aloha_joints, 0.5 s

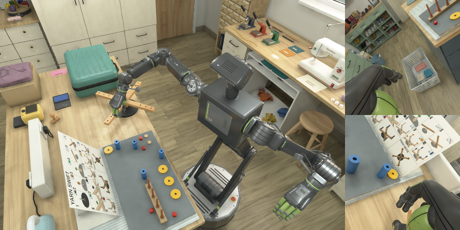R joints 40 102 -43 103 108 -50 -16, 403 -483 136, -1 -1 -100, 95 30 -1, 22, tips 15 29 123, 23 66 125, 6 66 124, -10 40 65, -21 39 59. L joints 126 129 -81 127 101 -97 -9, 200 474 206, 0 1 -100, -98 17 0, 96, tips 15 12 123, 21 -106 124, 4 -106 125, -13 -107 122, -28 -104 102. Torso joints 454. Base. Camera 814 460 1150, -46 -52 -72, -75 66 0
[2.206, 2.247, -1.409, 2.217, 1.769, -1.700, -0.155, 1.00, 0.015, 0.012, 0.123, 0.021, -0.106, 0.124, 0.004, -0.106, 0.125, -0.013, -0.107, 0.122, -0.028, -0.104, 0.102, 0.699, 1.780, -0.757, 1.803, 1.879, -0.869, -0.282, 0.23, 0.015, 0.029, 0.123, 0.023, 0.066, 0.125, 0.006, 0.066, 0.124, -0.010, 0.040, 0.065, -0.021, 0.039, 0.059, 0.454, 0.000, 0.000, 0.000]

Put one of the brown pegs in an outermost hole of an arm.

[2.206, 2.247, -1.410, 2.216, 1.769, -1.700, -0.155, 1.00, 0.015, 0.012, 0.123, 0.021, -0.106, 0.124, 0.004, -0.106, 0.125, -0.013, -0.107, 0.122, -0.028, -0.104, 0.102, 0.745, 1.422, -0.549, 1.950, 1.522, -1.164, 0.040, 0.23, 0.016, 0.028, 0.124, 0.024, 0.065, 0.125, 0.006, 0.065, 0.125, -0.010, 0.040, 0.066, -0.021, 0.039, 0.060, 0.454, 0.000, 0.000, 0.000]
